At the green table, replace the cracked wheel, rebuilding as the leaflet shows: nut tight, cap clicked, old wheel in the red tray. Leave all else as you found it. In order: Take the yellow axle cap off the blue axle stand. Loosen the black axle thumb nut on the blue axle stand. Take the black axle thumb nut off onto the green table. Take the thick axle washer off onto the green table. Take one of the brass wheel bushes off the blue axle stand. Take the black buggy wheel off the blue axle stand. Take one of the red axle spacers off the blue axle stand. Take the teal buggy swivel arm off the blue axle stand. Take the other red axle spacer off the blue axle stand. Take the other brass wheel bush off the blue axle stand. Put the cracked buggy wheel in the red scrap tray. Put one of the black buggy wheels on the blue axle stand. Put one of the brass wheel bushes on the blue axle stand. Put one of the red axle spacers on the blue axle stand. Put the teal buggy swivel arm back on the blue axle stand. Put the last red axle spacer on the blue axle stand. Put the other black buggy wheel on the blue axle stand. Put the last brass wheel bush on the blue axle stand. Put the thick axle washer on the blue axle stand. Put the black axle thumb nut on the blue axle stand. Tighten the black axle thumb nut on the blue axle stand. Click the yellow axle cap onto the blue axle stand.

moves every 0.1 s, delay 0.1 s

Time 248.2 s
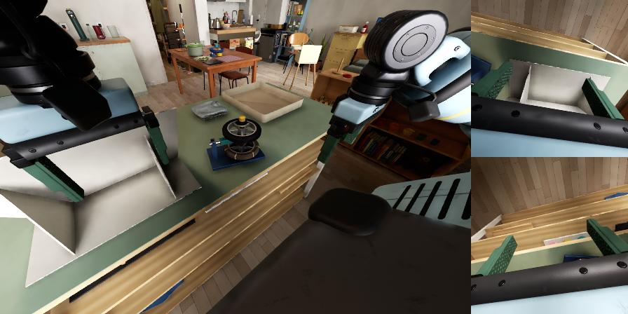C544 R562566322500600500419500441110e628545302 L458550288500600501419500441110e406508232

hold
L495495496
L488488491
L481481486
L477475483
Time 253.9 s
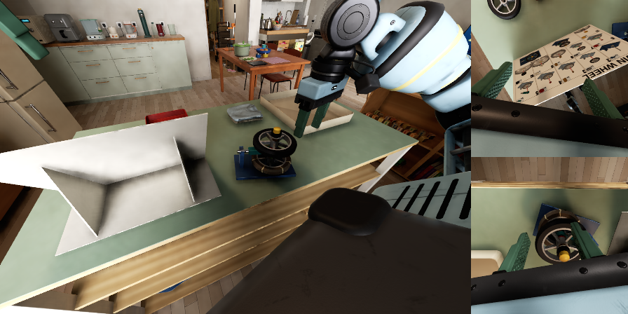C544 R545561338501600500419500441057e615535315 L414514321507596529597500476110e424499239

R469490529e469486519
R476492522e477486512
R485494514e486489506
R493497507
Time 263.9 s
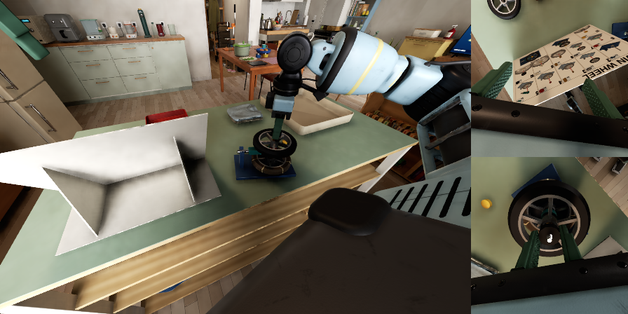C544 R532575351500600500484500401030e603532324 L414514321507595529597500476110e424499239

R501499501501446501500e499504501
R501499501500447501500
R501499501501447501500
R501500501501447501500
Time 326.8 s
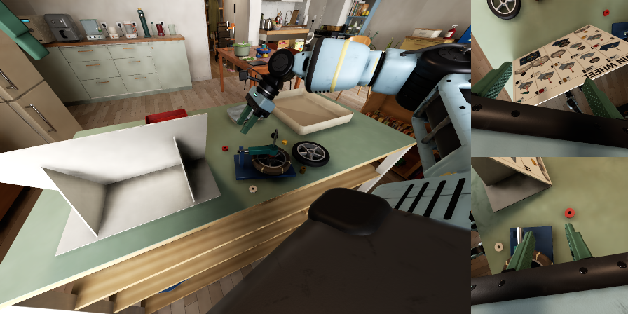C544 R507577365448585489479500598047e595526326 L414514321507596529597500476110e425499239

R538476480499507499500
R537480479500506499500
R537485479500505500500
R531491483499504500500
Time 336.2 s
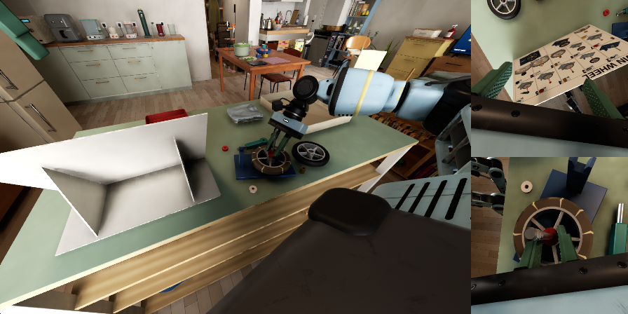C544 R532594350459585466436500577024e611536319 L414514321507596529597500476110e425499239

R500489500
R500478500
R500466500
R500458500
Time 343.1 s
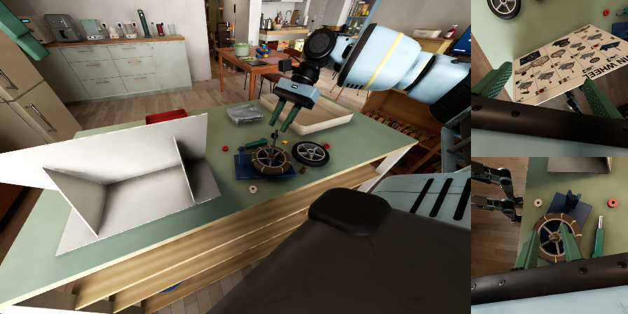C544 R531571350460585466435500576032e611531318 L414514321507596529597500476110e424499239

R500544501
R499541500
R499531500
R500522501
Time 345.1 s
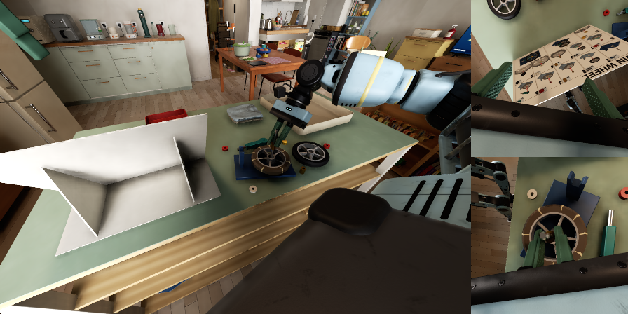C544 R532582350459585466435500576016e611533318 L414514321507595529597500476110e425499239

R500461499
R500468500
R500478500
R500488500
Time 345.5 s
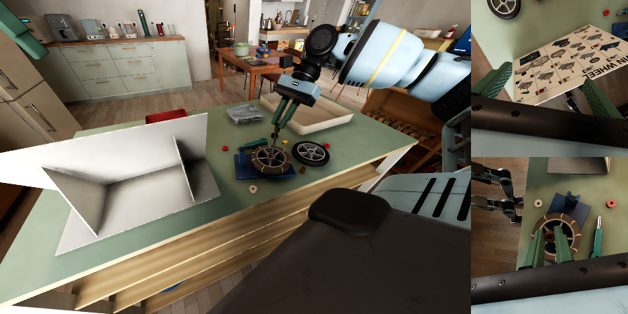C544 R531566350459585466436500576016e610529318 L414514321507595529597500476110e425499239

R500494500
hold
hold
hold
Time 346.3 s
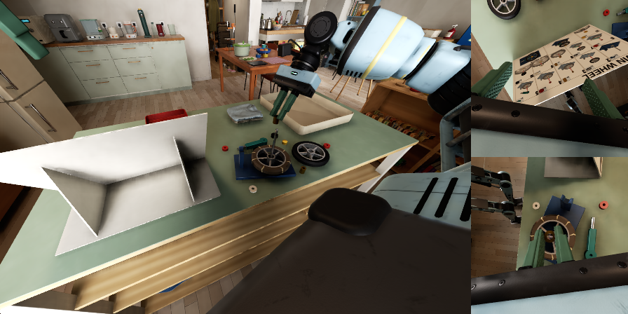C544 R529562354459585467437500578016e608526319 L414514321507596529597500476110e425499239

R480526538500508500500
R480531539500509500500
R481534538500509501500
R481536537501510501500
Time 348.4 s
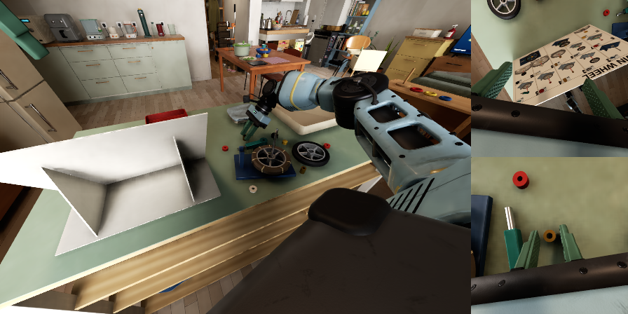C544 R511607392451585480462500593031e570540336 L414514321507596529597500476110e425499239

R501480498500499500500
R507471491500497500500
R514467482500495499483
R519465475500493500500
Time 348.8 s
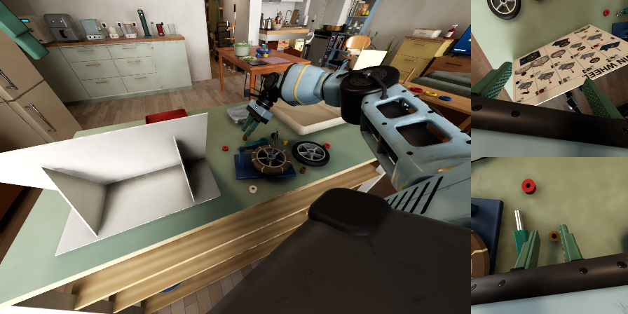C544 R512599390451585479461500592031e574536335 L414514321507596529597500476110e425499239

R522465470500492500500e538485487
R524467468500491500500e538490485
R526468466500490500500
R526470465500490499500
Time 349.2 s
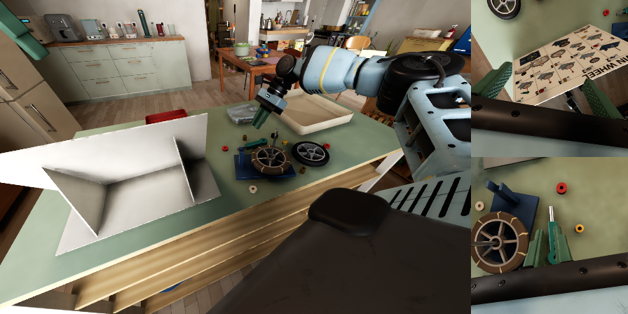C544 R521584378453585474450499587014e590529329 L414514321507595529597500476110e425499239

R526469465499490499500
R525472467499491500500
R523475469499493500500
R518481476499495499500
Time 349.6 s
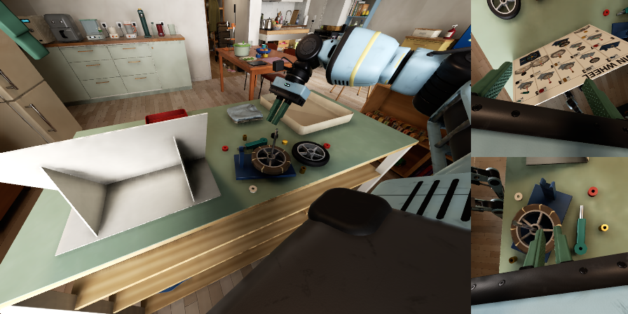C544 R532571363458585468439499579014e605527321 L414514321507595529597500476110e425499239

R512488485
R506494493500499500500
hold
R500500500
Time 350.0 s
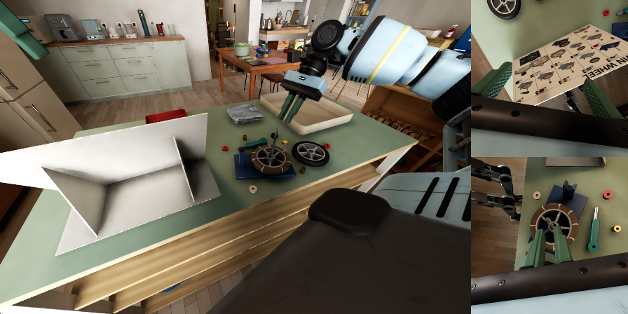C544 R537565355459585466435500576014e611529317 L414514321507596529597500476110e425499239

hold
R500503500
R500513500
R500525500
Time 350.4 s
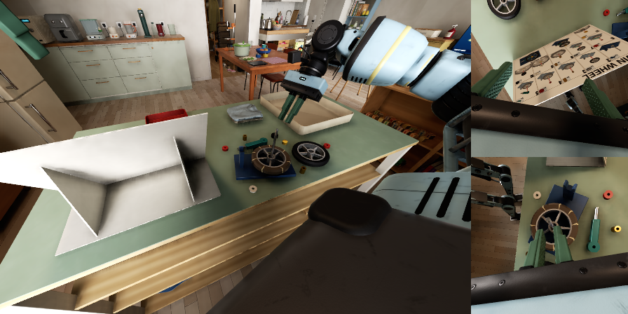C544 R537566355459585466435500576014e611529318 L414514321507596529597500476110e425499239

R500538501
R500546501
R500548501
R500546501500500500500
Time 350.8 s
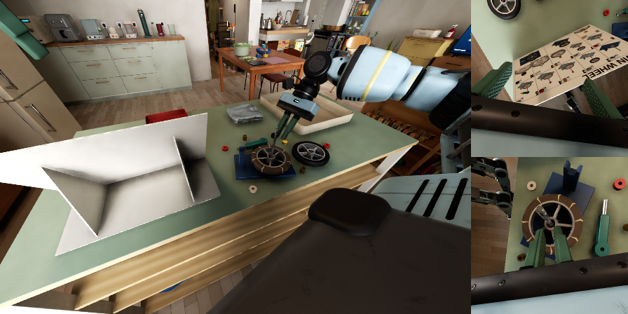C544 R537584355460585466435500576014e612533318 L414514321507596529597500476110e425499239

R500537501e498508503
R500526501e498508503
R500518500
R499512500
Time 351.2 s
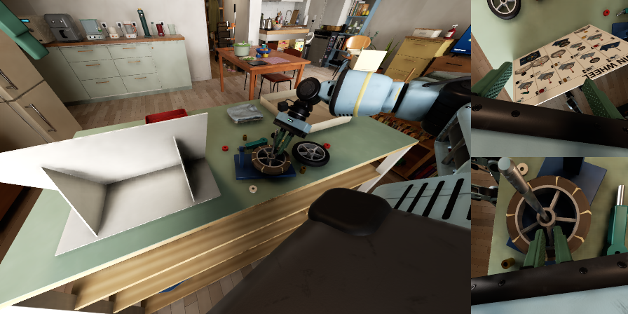C544 R538598355460585465435500576014e611537319 L414514321507596529597500476110e425499239

R500506500
R500501500
hold
R500500500500500500485
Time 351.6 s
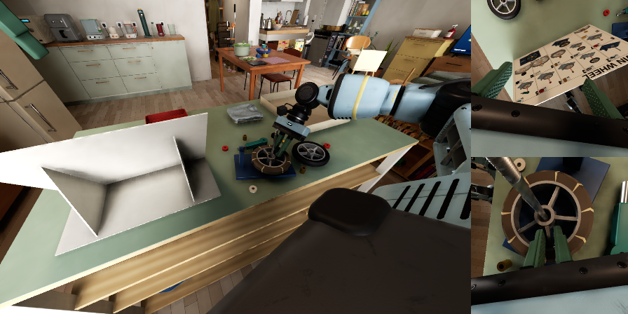C544 R537601355460585466435500576014e611537319 L414514321507596529597500476110e425499239

hold
hold
hold
R499494500
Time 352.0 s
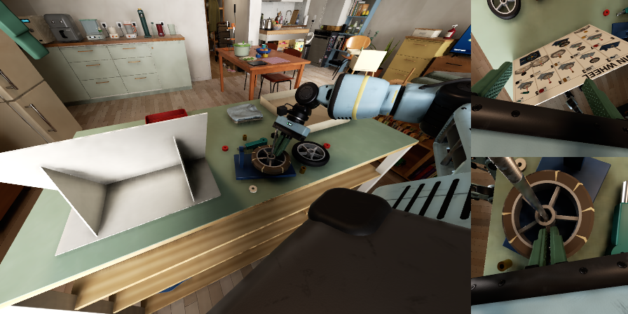C544 R538601355460585465435500576005e611537319 L414514321507596529597500476110e425499239

R500484500
R500472500
R500462500
R500457500
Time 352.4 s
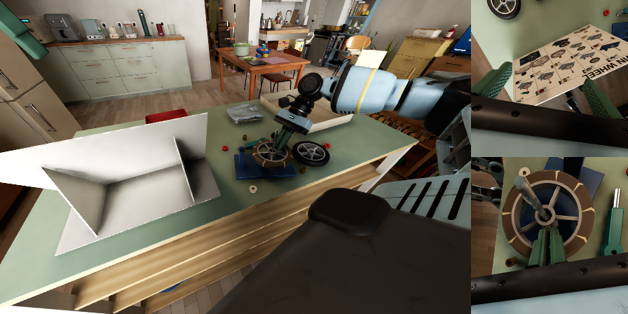C544 R538592355460585466435500576005e611536318 L414514321507596529597500476110e425499239

R500456500
R500456499
R500458499
R500464499
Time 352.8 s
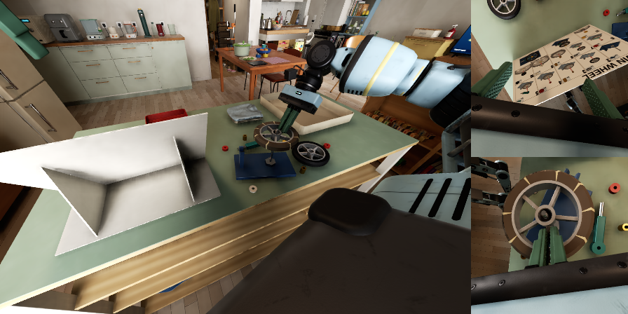C544 R538573355460585466435500576005e612532317 L414514321507596529597500476110e425499239

R500475500
R500485500
hold
hold
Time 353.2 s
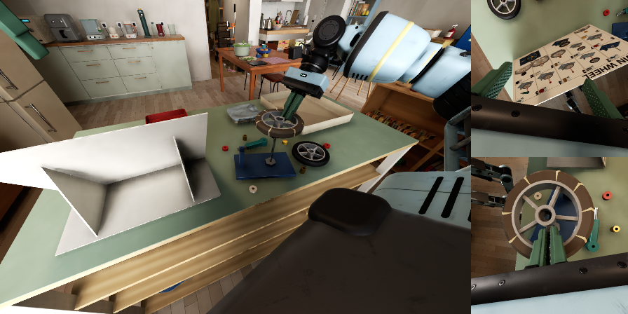C544 R537563355460585466435500576005e610528317 L414514321507596529597500476110e425499239

hold
R501495508
R502489518e488495508
R503484526500499500500e481490511
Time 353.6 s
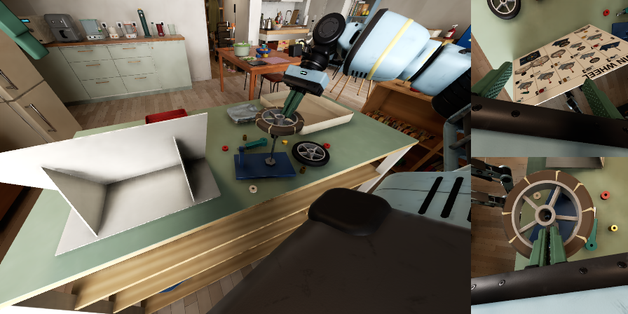C544 R538562358460585466435500576005e609527318 L414514321507596529597500476110e425499239

R504482531
R504481532
R504483529
R503488522
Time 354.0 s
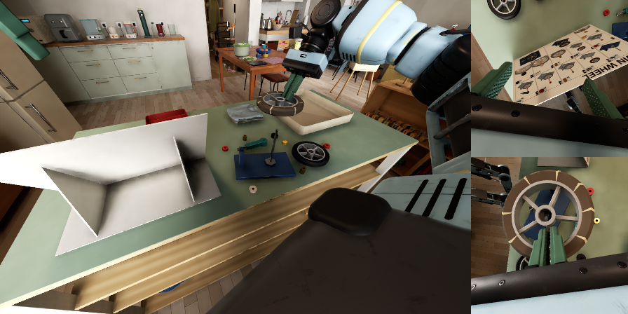C544 R540554371460585465435500576005e599522323 L414514321507596529597500476110e424499239

R502492514500500501500
R501496506
hold
R500500500
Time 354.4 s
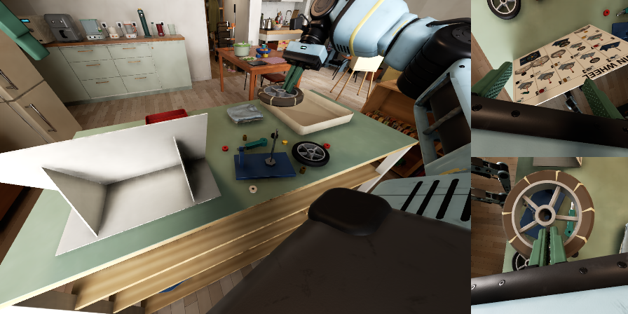C544 R541551376460585465435500576005e592519326 L414514321507596529597500476110e424499239

hold
B501501501
B508505510
B520512526
B532520544
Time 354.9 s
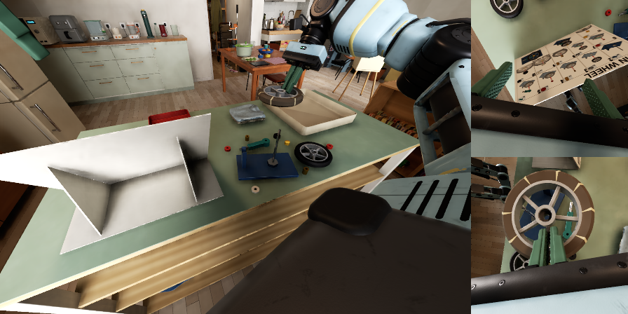C544 R540551376459584465435499576005e593520325 L414514321506596529597501476110e425499240

B541526556
R495500501500500499500 B545528559
B541526554
B533522545
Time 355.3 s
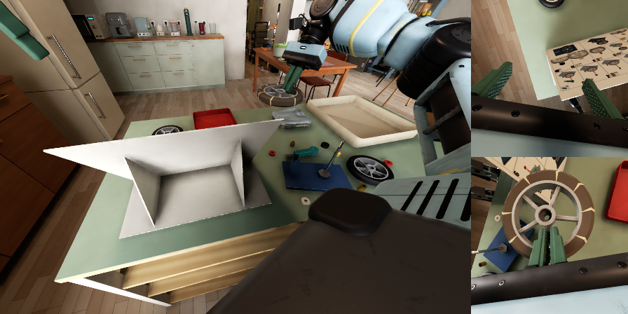C544 R541551376460585465435500576005e598519322 L414515321507596529597500476110e429499239

B521513529
B508505511
hold
hold
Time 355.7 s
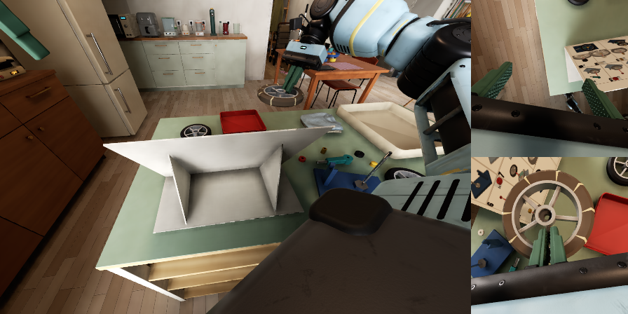C544 R541551376460585465435501576005e592519326 L414515321507595529597500476110e425499239

hold
hold
hold
hold
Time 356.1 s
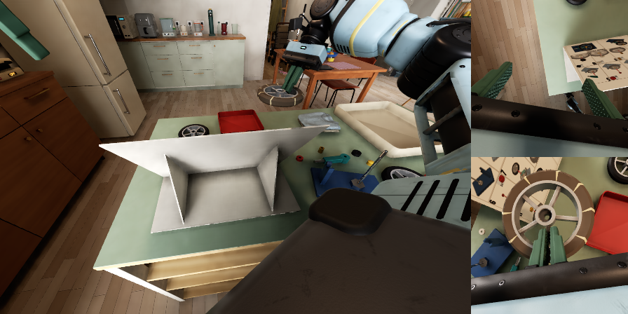C544 R541551376460585465435500576005e592519326 L414514321507596529597500476110e425499239

hold
hold
hold
R493509509500506500500
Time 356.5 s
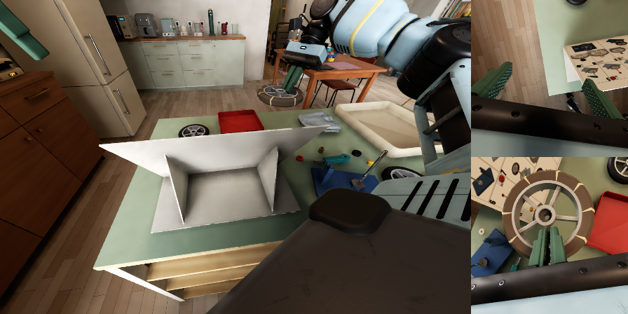C544 R541551376460585465435500576005e592519326 L414514321507596529597500476110e424499239

R487520518500513500500
R481530526499522500500
R477535533499531500500
R476537535500536500500
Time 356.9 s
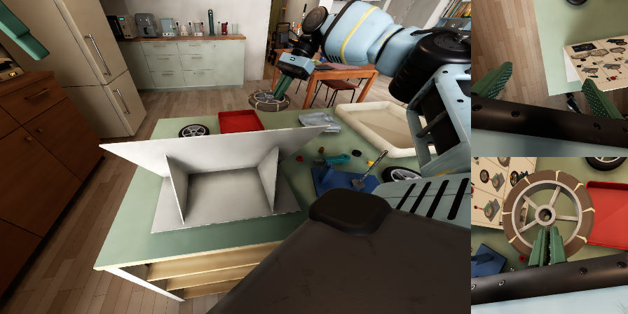C544 R534561385453585476456501590005e590522327 L414514321507596529597500476110e424499239

R476537536500540500500
R477537537500541501500
R478538537500540501500
R479537535500536500500
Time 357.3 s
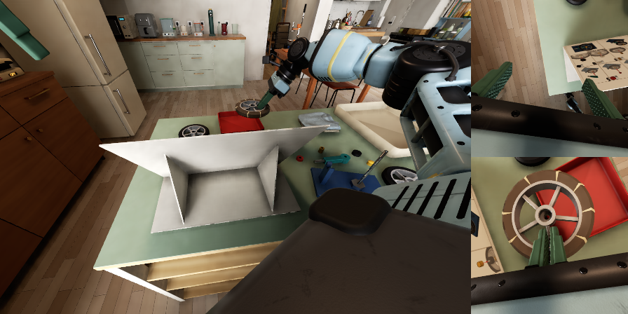C544 R524578401447585507514501599005e589525329 L414514321507596529597500476110e424499239

R480534531500530500500
R485526524500520500500
R491516516501511500500
R496508508
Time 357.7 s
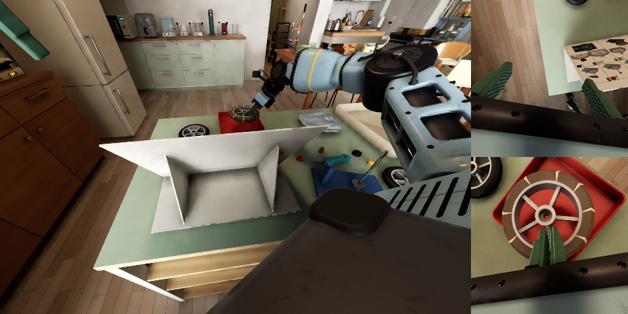C544 R517591413454585526549500587005e579528332 L414514321507596529597500476110e425499239

R499502502500502500500
hold
hold
R493504504
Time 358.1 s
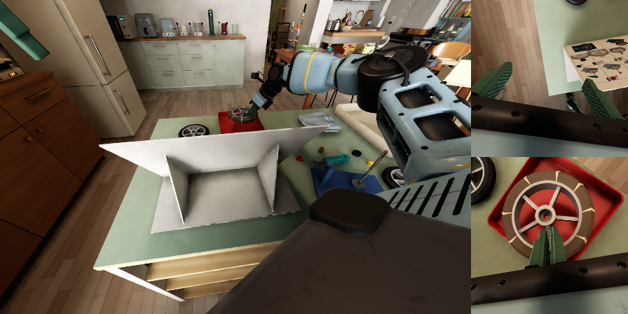C544 R516592414455585527552500585005e577528333 L414514321507596529597500476110e424499239

R488509508
R490517507
R495522504
R499523502
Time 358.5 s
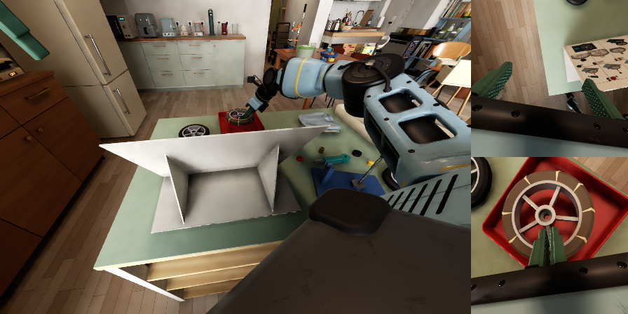C544 R513598417455585527552500585005e572532335 L414514321507596529597500476110e425499239

R500520501
R500515500
R500510500
R500505500
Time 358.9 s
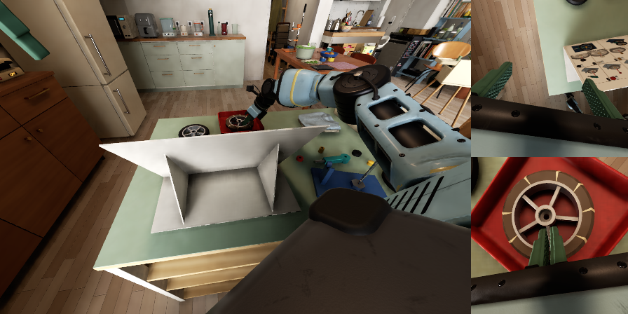C544 R512606417455585527552500585005e570537336 L414514321507596529597500476110e424499239

hold
hold
R500503499500500501510
hold
hold
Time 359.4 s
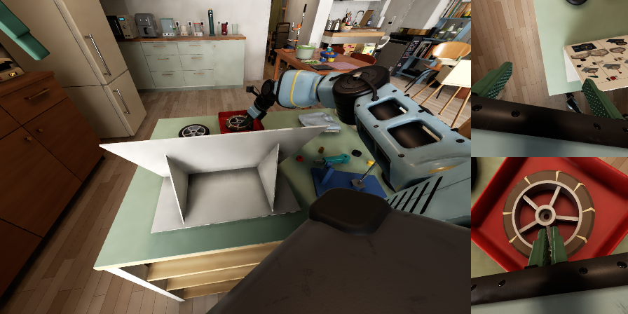C544 R512606417455585528552499586013e570537336 L414514321507596529597500476110e424499239

R500500500499500500500
R501498500
R500488500
R501478500
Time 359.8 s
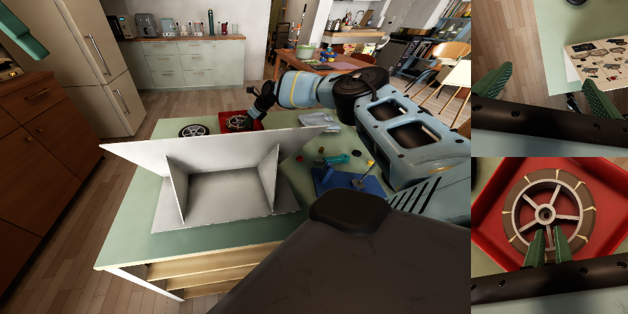C544 R512607417455585527552500586015e570538336 L414514321507596529597500476110e424499239

R501473498
R504472496
R513470489
R523471480
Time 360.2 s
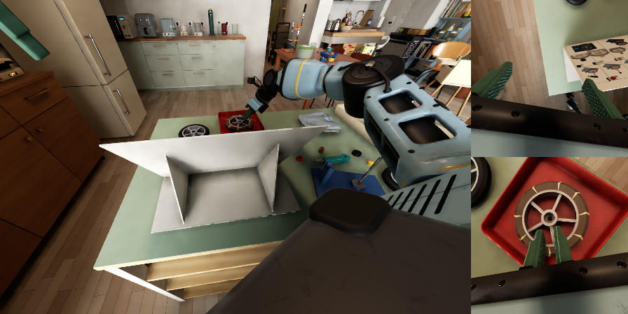C544 R513596416455585528552500585015e573531334 L414514321507596529597500476110e425499239

R531471473
R535472470500500499500
R536475469
R537476468e551504473
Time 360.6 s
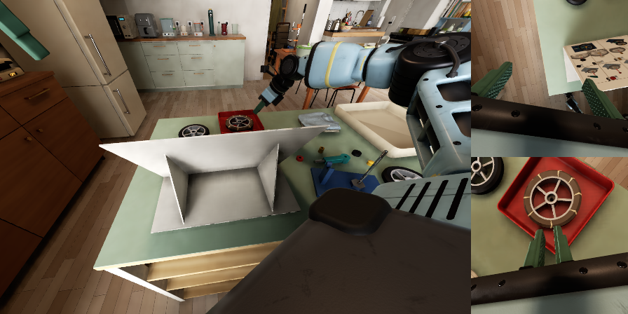C544 R525583406455585528552500585015e591522327 L414514321507596529597500476110e424499239

R538477468e549513472
R539477467e546523472
R538479466
R538480466
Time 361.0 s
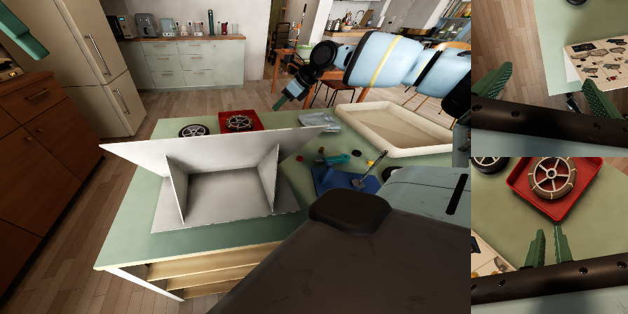C544 R541572391454584528552500585015e613527315 L414514321507595529597500476110e424499239

R538480467
R539480467
R538481467
R534483470
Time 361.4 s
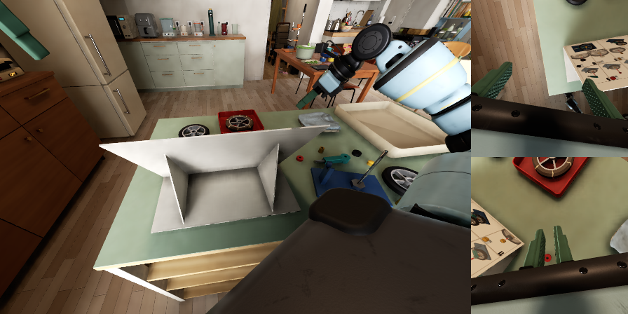C544 R557563376454584528552500585015e624551306 L414514321507595529597500476110e424499239

R527488477e502518493
R519492484500499499500
R509496492
R503499498499500499500
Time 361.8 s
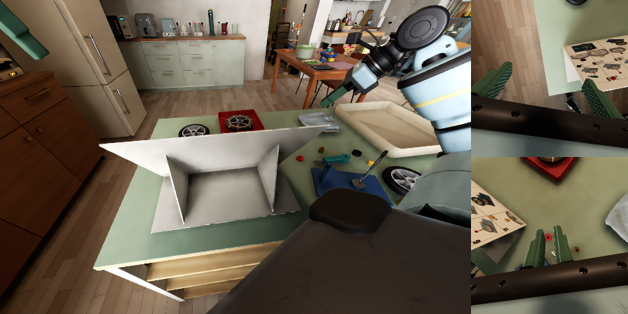C544 R569557366454584528552500585015e625562303 L414514321507595529597500476110e425499239

hold
R500500500
hold
B500500495
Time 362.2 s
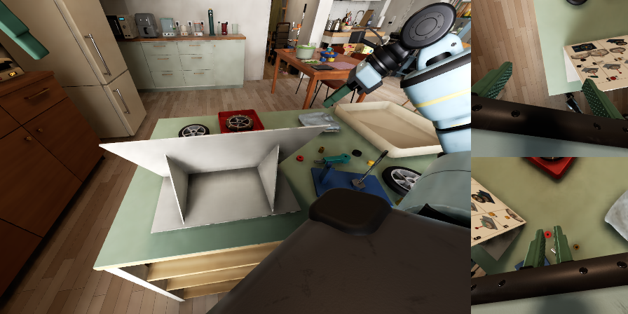C544 R569557366455585528552500585015e625562303 L414514321507596529597500476110e425499239

B500501487
B500502477
B500503468
B500504459
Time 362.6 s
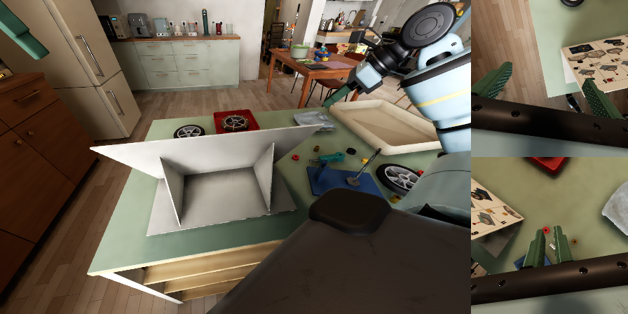C544 R569557366455585527552500585015e625562303 L414514321507596529597500476110e425499239

B500505451
B500505443
B500505438
B501506432
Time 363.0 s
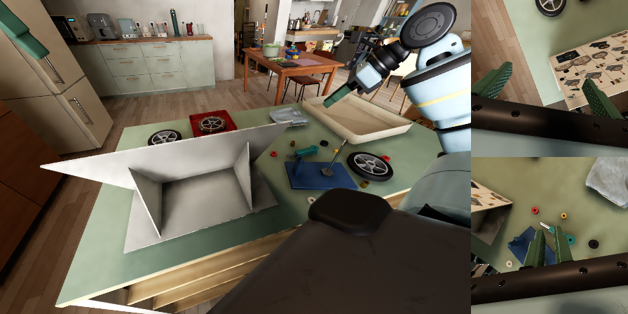C544 R569557366455585527552500585015e625562303 L414514321507596529597500476110e425499239

B501507428
B500507425
B500507421
B501507420
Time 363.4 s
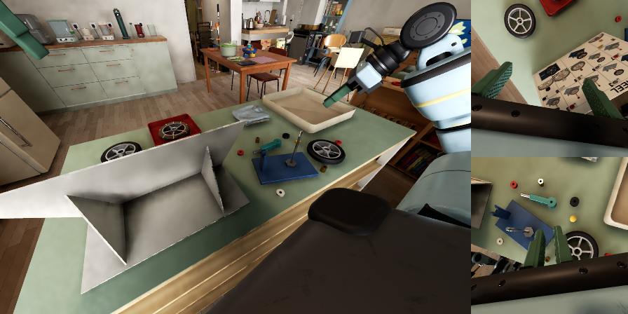C544 R569557366455585527552500585015e625562303 L414514321507596529597500476110e425499239

B501507420
B501507422
B500507425
B500506428
